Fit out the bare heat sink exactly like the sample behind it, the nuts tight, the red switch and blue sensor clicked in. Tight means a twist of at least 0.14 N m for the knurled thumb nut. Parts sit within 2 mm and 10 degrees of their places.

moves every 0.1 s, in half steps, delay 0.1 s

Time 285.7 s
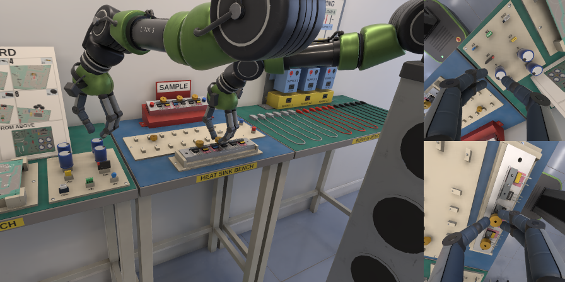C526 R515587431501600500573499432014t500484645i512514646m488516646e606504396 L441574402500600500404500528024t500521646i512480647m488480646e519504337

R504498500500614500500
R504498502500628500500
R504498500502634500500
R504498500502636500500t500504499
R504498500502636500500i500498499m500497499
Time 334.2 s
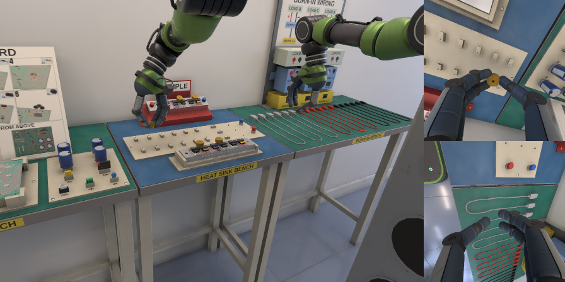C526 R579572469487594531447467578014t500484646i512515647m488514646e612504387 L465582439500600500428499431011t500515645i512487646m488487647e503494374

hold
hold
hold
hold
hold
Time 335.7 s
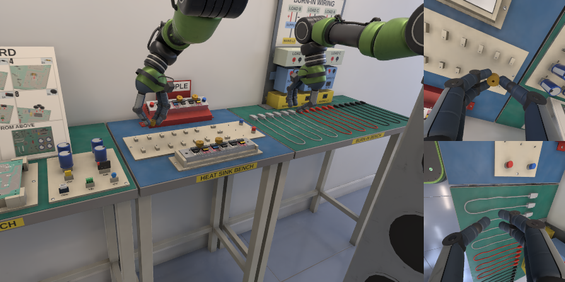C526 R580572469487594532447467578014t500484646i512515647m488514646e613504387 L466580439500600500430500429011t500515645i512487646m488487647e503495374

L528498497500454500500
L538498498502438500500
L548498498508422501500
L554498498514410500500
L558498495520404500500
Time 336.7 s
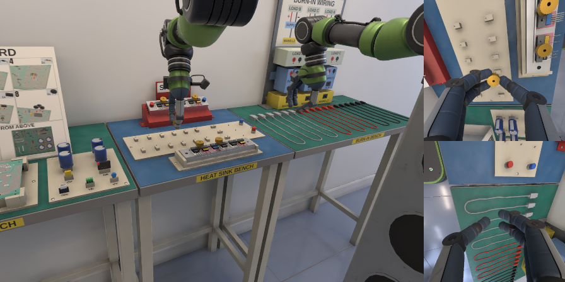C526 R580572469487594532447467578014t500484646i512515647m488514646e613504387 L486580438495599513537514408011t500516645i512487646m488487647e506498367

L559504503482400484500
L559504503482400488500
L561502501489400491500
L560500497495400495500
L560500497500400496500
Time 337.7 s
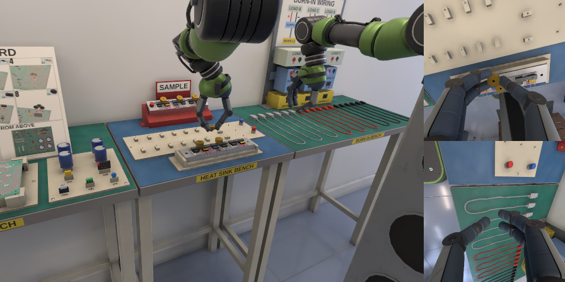C526 R580572469487594532447467578014t500484646i512515647m488514646e613504387 L512582438500600499595501530011t500516645i512487646m488487647e512503350

L558500499502402500500
L556500499502406502500
L552500498502414502500
L546500499504424500500
L538502502504440500500
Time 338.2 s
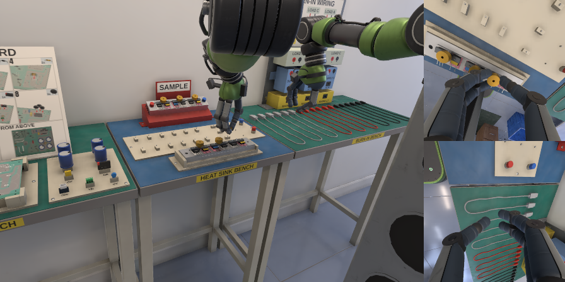C526 R580572469487594532447467578014t500484646i512515647m488514646e612504387 L524582438500600498553502585011t500516645i512487646m488487647e516504340

L528506501502454500500
L518510500502472500500
L508512497
L502512498
L500508498
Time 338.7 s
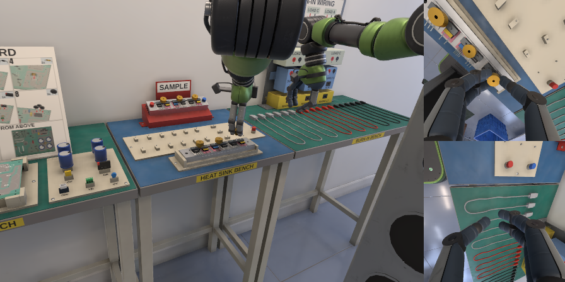C526 R580572469487594532447467578014t500484646i512515647m488514646e612504387 L529584438500600500529500596011t500516645i512487646m488487647e516504339

hold
L502502498
hold
hold
hold
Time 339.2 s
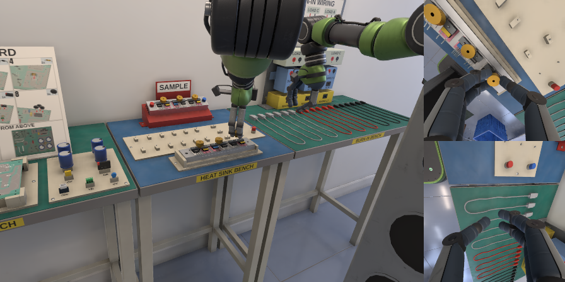C526 R580572469487594532447467578014t500484646i512515647m488514646e612504387 L529585438500600500529500596011t500516645i512487646m488487647e516504339

hold
hold
hold
hold
L498500496
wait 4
L500502496
L502506496
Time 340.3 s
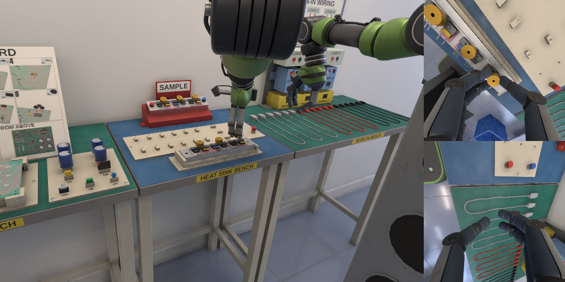C526 R580572469487594532447467578014t500484646i512515647m488514646e612504387 L529585438500600500529500596011t500516645i512487646m488487647e516504339

L502508496
L502508498
L500506498
hold
L500504498
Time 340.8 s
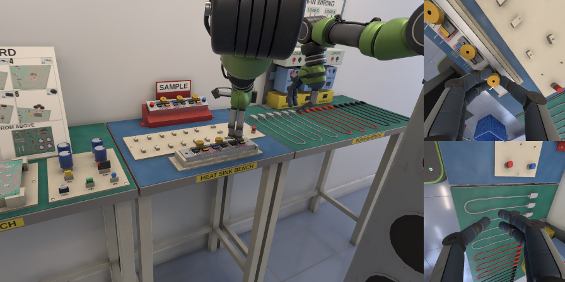C526 R580572469487594532447467578014t500484646i512515647m488514646e613504387 L529587438500600500529500596011t500516645i512488646m488488646e516504339

hold
hold
L500500498500518500500t500491497i500505498m500506498
L500500498500542500500t500493497i500504498m500505498
L500500496498572500500i500504499m500504499
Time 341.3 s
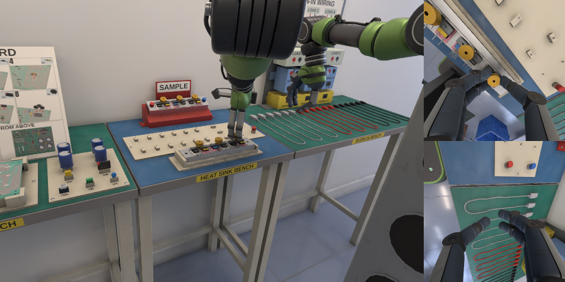C526 R580572469487594532447467578014t500484646i512515647m488514646e613504387 L529587438500600500538500593011t500516645i512488646m488488646e516504340

L502500496500594500500t500494498i500503499
L502500496500612500500t500494498m500503499
L502500496500626498500
L502500496500634498500t500495498
L502500496500636498500m500502499
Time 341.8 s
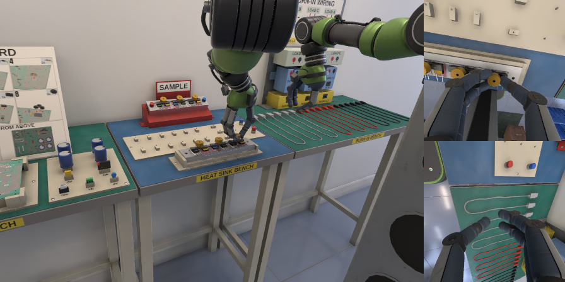C526 R580572469487594532447467578014t500484646i512515647m488514646e613504387 L529587438499600500594501535012t500516645i512487646m488488646e515503350

L500500496500636498500t500495499i500503499
L500500496498636498500
L500500496498638498500
L500500496498638500500
L499500494498636500500
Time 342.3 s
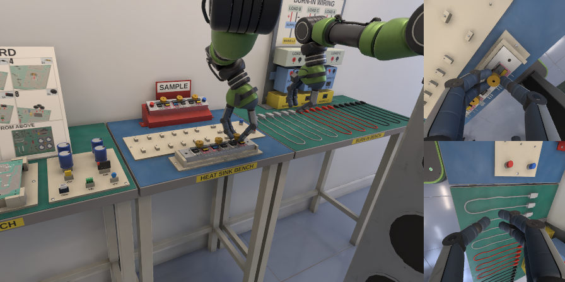C526 R580572469487594532447467578014t500484646i512515647m488514646e613504387 L529587437500600501578501438012t500516645i512487646m488487646e515498368

L497500494498636500500
L498500496498636500500
L498500496498636502500
L498500496500636502500
L498500498500638502500
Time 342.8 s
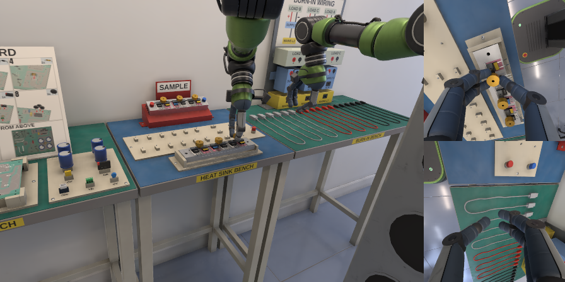C526 R580572469487594532447467578014t500484646i512515647m488514646e613504387 L529587437501600500488500401012t500515645i512486647m488486646e521494377

L498500498500638502500
L498500498500638502500
L498500498502638502500
L498500498502638502500
L500500498502638502500
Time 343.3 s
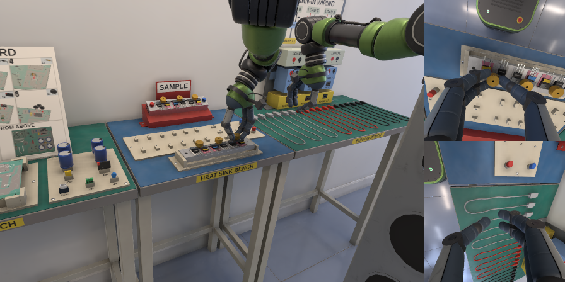C526 R580572469487594532447467578014t500484646i512515647m488514646e613504387 L528587437501600500409501459012t500515645i512486647m488486647e524498368

L500500498502638502500
L500500500502638500500
L500500498502638500500
L502500498502638500500
L502500498504638500500
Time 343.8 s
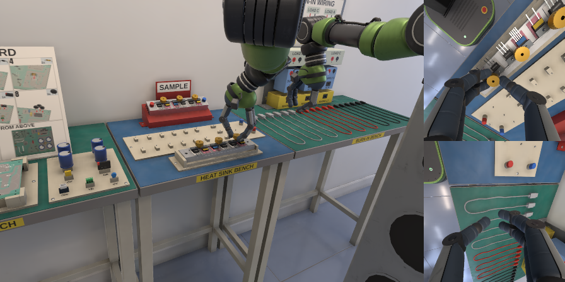C526 R580572469487594532447467578014t500484646i512515647m488514646e613504387 L528587438500600498418501557012t500516646i512487647m488486647e520503350

L502500498504630498500
L502500498504620498500
L500500498504606498500
L500500498506572497500
L500500498506538497500
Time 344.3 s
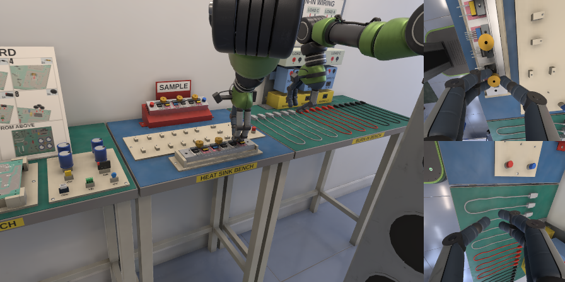C526 R580572469487594532447467578014t500484646i512515647m488514646e613504387 L529588438500600498489502599012t500517646i512487646m488487646e517504340

hold
hold
hold
hold
L500498498500494500500t500497499i500501500m500501500
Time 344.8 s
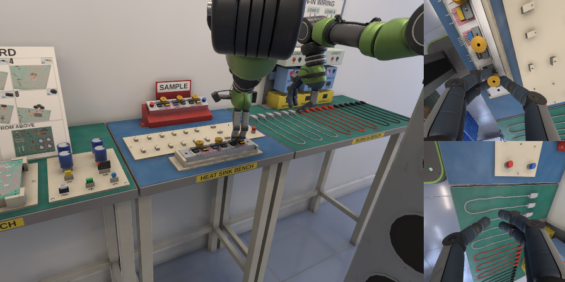C526 R580572469487594532447467578014t500484646i512515647m488514646e613504387 L529588438500600500495500600012t500517646i512487646m488487646e516504339

L500496498500484500500t500501500i500501500m500501500
L500496498500456500500t500502500i500498500m500498500
L500496498502426498500t500503500i500497500m500497500
L500494498502400500500t500503500i500495500m500495500
L498494500502384500500t500503500i500495500
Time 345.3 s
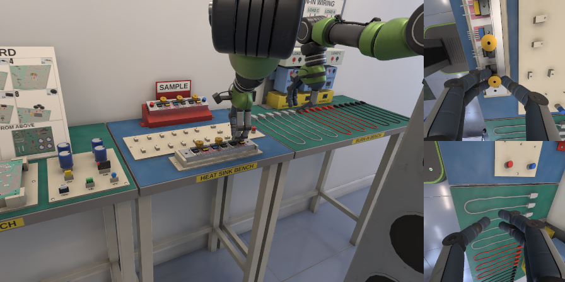C526 R580572469487594532447467578014t500484646i512515647m488514646e612504387 L528587437501600499458501591019t500520646i512485646m488484647e517504342

L500496500502374502500t500503500m500497500
L500496502502370502500t500501500i500497500m500498500
L500496500500370502500m500498500
L500496500500370500500t500499499
L502498498498370500500i500499500
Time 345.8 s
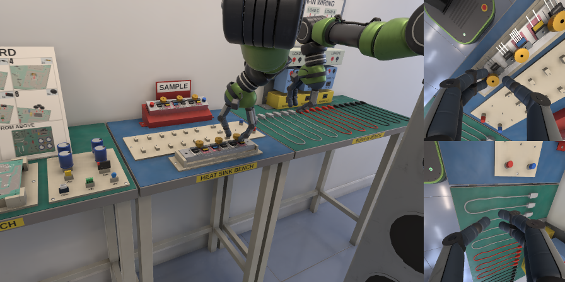C526 R580572469487594532447467578014t500484646i512515647m488514646e612504387 L528587437501600501402500518024t500522646i512481646m488481647e522502356

L502498496498370500500
L502498496498370500500
L502498496498368498500
L502496498498368498500
L502496498498368498500
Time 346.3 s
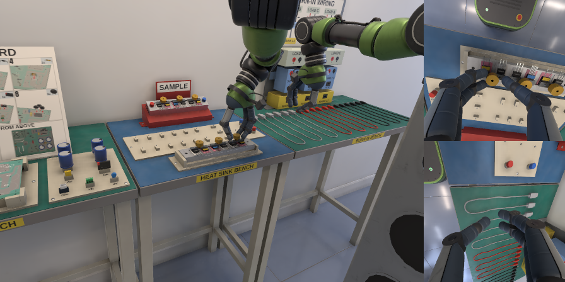C526 R580572469487594532447467578014t500484646i512515647m488514646e613504387 L528587437500600501430500428024t500521645i512480647m488480647e524496372

L502498498500370498500
L502498498500370498500
L502498498500370498500
L502498498500370498500
L502498498500370498500
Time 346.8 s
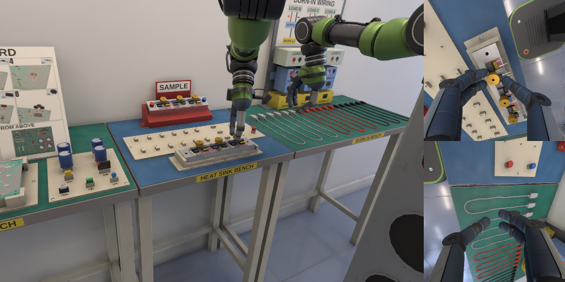C526 R580572469487594532447467578014t500484646i512515647m488514646e613504387 L529587437499600500520500402024t500521645i512480647m488480647e519495376

L502498500500370498500
L502498498500368498500
L502498498502368498500
L502498498502368500500
L500500500502370500500
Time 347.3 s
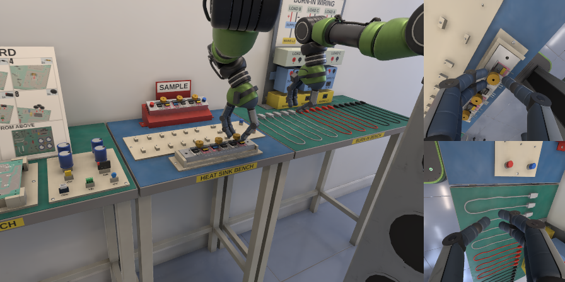C526 R580572469487594532447467578014t500484646i512515647m488514646e613504387 L529587437499600500593501463024t500521645i512480647m488480647e515500363

L500500500502370500500
L500500500502370500500
L500498500502370500500
L498498500502370500500
L498498500504376502500
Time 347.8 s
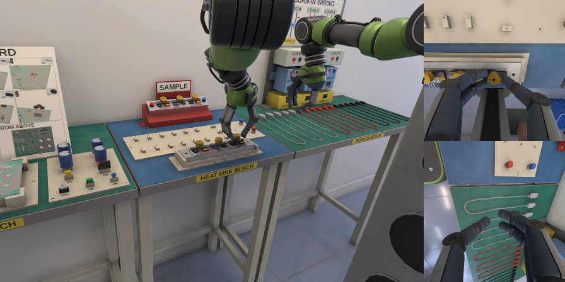C526 R580572469487594532447467578014t500484646i512515647m488514646e613504387 L529587438500600498582501557024t500521645i512480647m488480647e515504347

L498500500504384502500
L500498500504398502500
L500498502504428502500
hold
hold
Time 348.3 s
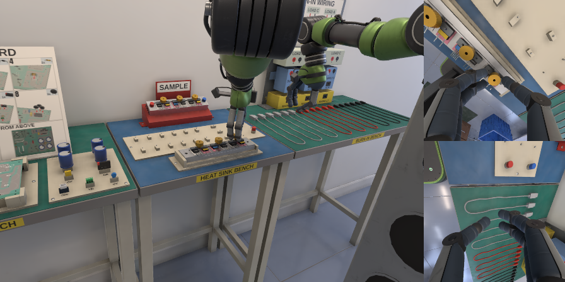C526 R580572469487594532447467578014t500484646i512515647m488514646e613504387 L529587438500600500529500596024t500521645i512480647m488480647e516504339

hold
hold
Lt500498500i500503500m500503500
Lt500496500i500505500m500505500
Lm500505500
Lt500496500i500505500m500505500
